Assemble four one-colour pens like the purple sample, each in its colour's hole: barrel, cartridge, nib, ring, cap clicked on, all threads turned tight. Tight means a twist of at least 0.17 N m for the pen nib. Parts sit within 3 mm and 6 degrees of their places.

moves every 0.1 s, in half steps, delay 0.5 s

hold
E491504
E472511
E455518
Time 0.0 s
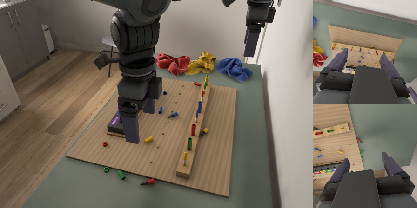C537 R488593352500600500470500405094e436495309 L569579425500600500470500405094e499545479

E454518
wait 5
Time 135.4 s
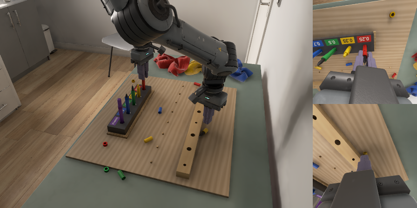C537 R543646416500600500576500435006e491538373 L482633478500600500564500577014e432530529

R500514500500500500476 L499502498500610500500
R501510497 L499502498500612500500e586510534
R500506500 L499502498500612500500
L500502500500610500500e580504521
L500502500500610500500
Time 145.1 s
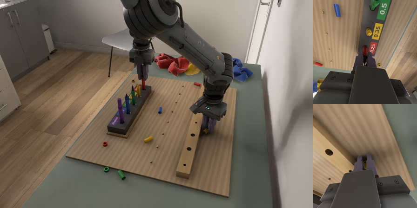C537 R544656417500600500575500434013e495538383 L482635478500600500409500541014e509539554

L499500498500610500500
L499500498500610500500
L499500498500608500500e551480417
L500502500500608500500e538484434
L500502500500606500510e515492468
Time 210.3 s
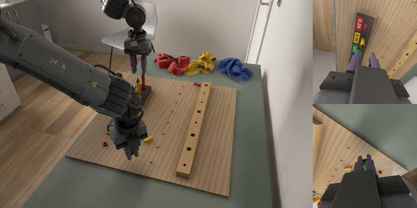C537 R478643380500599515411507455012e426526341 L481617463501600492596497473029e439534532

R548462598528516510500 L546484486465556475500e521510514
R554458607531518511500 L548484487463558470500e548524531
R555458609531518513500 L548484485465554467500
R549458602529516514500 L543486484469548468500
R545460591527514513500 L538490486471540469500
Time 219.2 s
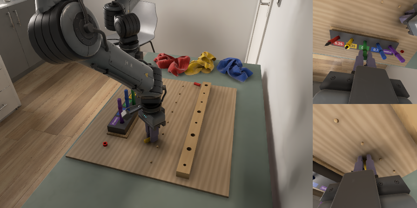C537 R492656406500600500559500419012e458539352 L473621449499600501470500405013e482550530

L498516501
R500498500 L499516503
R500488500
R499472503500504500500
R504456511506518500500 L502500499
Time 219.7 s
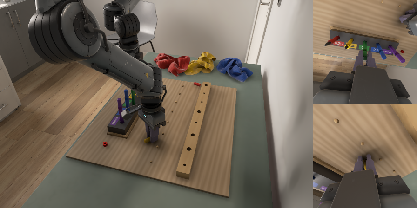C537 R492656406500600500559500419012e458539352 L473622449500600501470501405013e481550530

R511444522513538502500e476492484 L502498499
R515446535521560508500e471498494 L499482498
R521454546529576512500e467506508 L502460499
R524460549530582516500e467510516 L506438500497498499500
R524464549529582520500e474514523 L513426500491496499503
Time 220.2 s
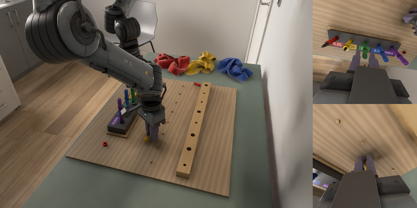C537 R492653407500600500558500418012e457538351 L473625450499600501470501405027e477550531

R522470543526570521500 L525442505484492501500
R515476535521556521500 L535464506477488501500
R510478531519550519500 L539476505473488500500e386472592
R511480528516544518500 L542484501473488500500e350458585
R512484524514536519500 L539496505477490499500e348448558
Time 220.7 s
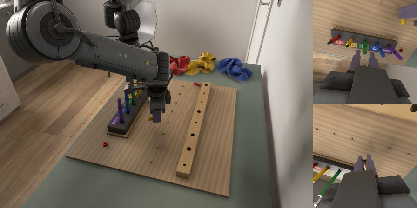C537 R497639417499598522501522402012e449538351 L473616449499600500470499404027e489551530

R512484519512532517500 L537502505479490498500e368446533
R510484518512530517500 L536504508477490501500e392450515
R508484520512530517500 L534504508477490501500e410458499
R512482524513534521500 L537502510475490501500e426466485
R512480526517538526500 L542502508471490503500e462480491
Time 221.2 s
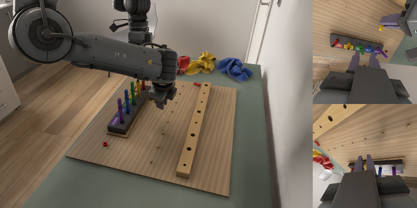C537 R501632426498591542446534423012e445542357 L483606450499598479480479404030e475545546

R515478529517540528500 L545502509470490505500e502498508
R516476531516540531500 L544502507470488505500e523508514
R515472535517542534500 L548502506466488506500e529510514
R513472534517540534500 L547504502467490508500
R509476529514528525500 L535508497477494507500
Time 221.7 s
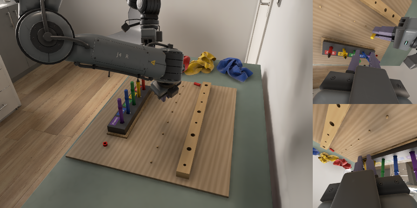C537 R504627432497585553419530449012e444544361 L493606451502591458489459410030e446533549

R506482519509514514500 L521508493487496504500
R502490508
R501498504501502502500
hold
hold
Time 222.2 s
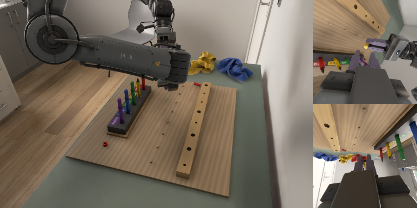C537 R508620441497574568401506489012e445547369 L506607453503575434501434425030e451534551

L500506492
L502512485502500499500
R499500498 L500516481
L500518481
L501518483
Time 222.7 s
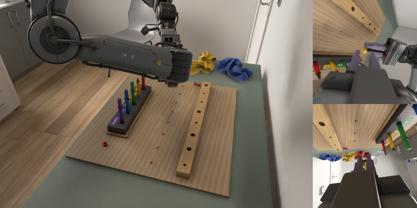C537 R509618444497571571400500496012e445548371 L509608452503571429503429429030e453536551

L502514487500500500470
L500510492
L500506494
hold
hold
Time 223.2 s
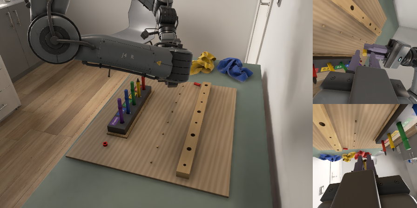C537 R509618444497571570400500496012e445548371 L509611448503571430503430429030e454538547

L500500500
hold
hold
R500500500500500500516
hold
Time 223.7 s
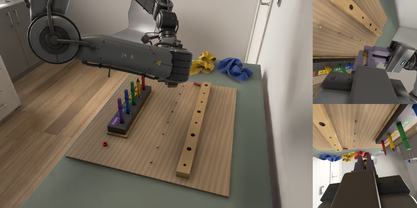C537 R509618444497571570400500496012e445548371 L509614446503571430503430429013e455539545

hold
hold
hold
hold
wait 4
R501500491 L499496504
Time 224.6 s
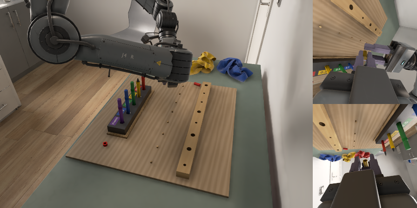C537 R509618444497571570400500496028e445548371 L509614446503571430503430429013e455539545

R500500475 L500488513
R489504453495496497500 L495480523504500499500
R471514436487492492500 L487476531508500500500
R444526429479486488500 L472482532517500501500
R419536435471480482500 L456496528530500501500
R406542441466474479500 L449506524538500501500
R400542443463472482500 L444510522540500502500
R409538449466472484500 L447510519539498503500
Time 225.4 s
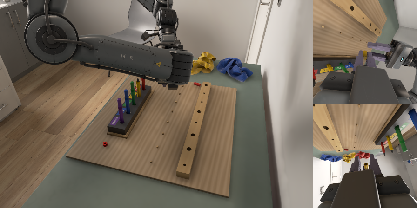C537 R508618438497572569400501494028e444546367 L509611449503572431503431428013e454537547

R417534455469474487500e450460467 L450510516536500501500e527506519
R424532457470476491500 L454508514534500502500e582530533
R430530457472476490500 L461508516532500501500e607544521
R429530459472476492500 L463508516528500502500e616548495
R429530459473478494500 L459510515528498504500e626552473
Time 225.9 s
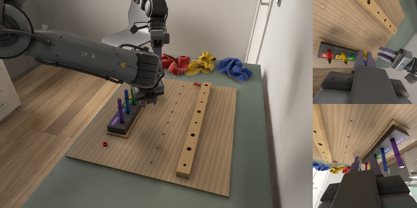C537 R487628420498589546405512472028e426538357 L497610456502589454503453412013e445531549

R433532460473478494500 L467510515526498502500e629550451
R437532461475478495500 L474512512523500501500e612538444
R456528474482484497500 L482516510517500501500e567520458
R479520486489492499500 L492514502508498500500e522510476
R492510496
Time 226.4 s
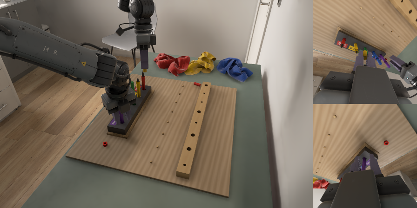C537 R465637408499598519416509446028e415528349 L484612460500598482504482402013e465539553

hold
R500500500
hold
R500504500500506500500 L500504500
R500516500500526500500 L501512497
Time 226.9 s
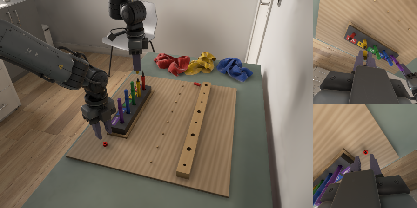C537 R451644400500600500426501432028e413525348 L478616464500600500504500400013e487547543

R500526500500540500500 L500518500
R501532502500532500500 L499524503
R502534499500518500500 L501526502500500500500
R502530499500508500500 L500524500
R502524499500502500471 L502520499
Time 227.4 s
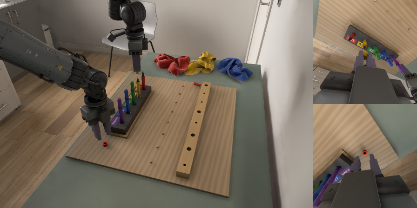C537 R450645400500600500425500434028e413526348 L478616463500600500505500400013e487547543

R502518499 L500514500
R500510500 L500510500
L500512500
L500518500
R500500500 L501524502
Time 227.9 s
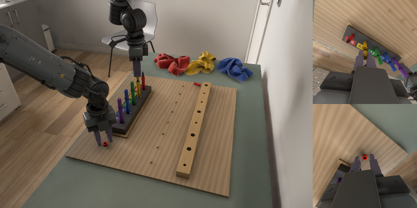C537 R450654400500600500412500453028e411530355 L478622464499600500505500400013e474545544

L501528502
L499528504
L499520504
L499506504
L499494504
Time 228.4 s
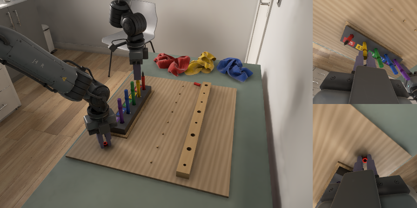C537 R451656400500600500412500453014e412531357 L478625463499600500505500400013e470545543

L500482500
L499474498
L500480500
L501488502
L498494501
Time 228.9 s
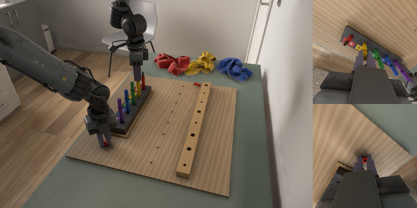C537 R451656400500600500412500453014e412531357 L478626463500600500505500400013e469545543

hold
hold
R500486500 L500508500
R500470500e496486480 L500516500501500502514
R498456501e494478473 L499516498
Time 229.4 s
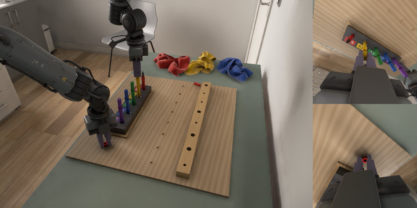C537 R451656400500600500412500453014e412531357 L478622464500600500505500400013e475546544

R501442502500498500500e490470469 L500514500
R504424507500494500500e489464466
R507414510500488500500e492464463 L498504501
R512412519500482500500e500470466
R518414530500476500500e507482475 L502496499
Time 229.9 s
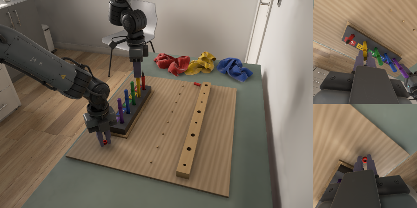C537 R451653400500600500412500453014e412530355 L478623464499600500505500400013e472545544

R523422545500472500500e515498487 L502480499
R529432558500470500500 L505466503499502498500
R533446571499470498500 L528466516500510500500
R535460579500472500500 L553476528500516500500
R533474580500474500500 L570500535500520500500
